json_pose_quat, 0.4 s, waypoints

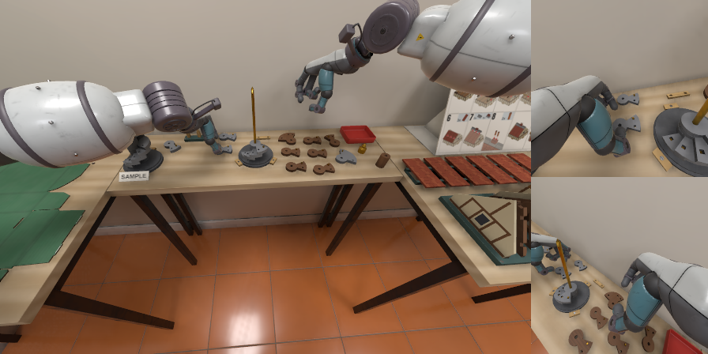R 790 -164 164, -10 28 -96, 94 34 0, 27, tips 24 25 133, 25 91 135, 9 54 93. L 795 130 36, 9 -29 -95, -97 -25 -2, 26, tips 24 -26 133, 25 -91 135, 8 -54 93. Base. Camera 256 -5 432, 68 -4 -73, -6 -100 0
{"right": {"position": [0.790, -0.164, 0.164], "rotation": [0.122, -0.569, -0.809, -0.085], "gripper": 0.027, "thumb": [0.024, 0.025, 0.133], "index": [0.025, 0.091, 0.135], "middle": [0.009, 0.054, 0.093]}, "left": {"position": [0.795, 0.130, 0.036], "rotation": [0.084, 0.779, -0.608, 0.126], "gripper": 0.026, "thumb": [0.024, -0.026, 0.133], "index": [0.025, -0.091, 0.135], "middle": [0.008, -0.054, 0.093]}, "base": [0.000, 0.000, 0.000]}

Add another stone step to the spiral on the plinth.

{"right": {"index": [0.024, 0.091, 0.135], "middle": [0.009, 0.054, 0.092]}, "left": {"position": [0.795, 0.133, -0.003], "rotation": [0.078, 0.784, -0.604, 0.121], "gripper": 0.027, "index": [0.024, -0.091, 0.135], "middle": [0.008, -0.055, 0.093]}}
